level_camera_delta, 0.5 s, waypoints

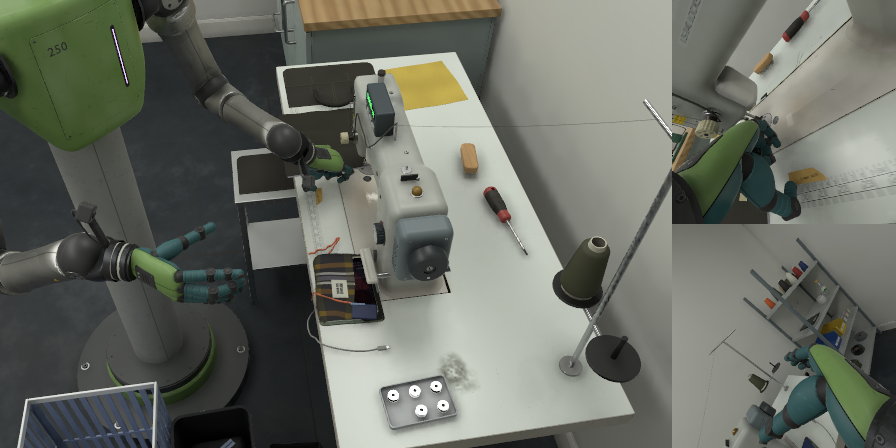R -171 785 654, 88 4 47, 47 -3 -88, 96, tips 15 -12 123, 21 106 124, 4 106 125, -13 107 122, -28 104 102. L -12 1115 1139, -6 98 17, -93 1 -38, 35, tips 16 -11 108, 16 -79 109, 6 -43 74, -10 -40 66, -21 -39 60. Camera 1127, 1 74 67, 100 -1 0

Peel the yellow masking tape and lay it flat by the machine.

L508507504500500495500t500500500i500500500m500500501r500500500l500500500
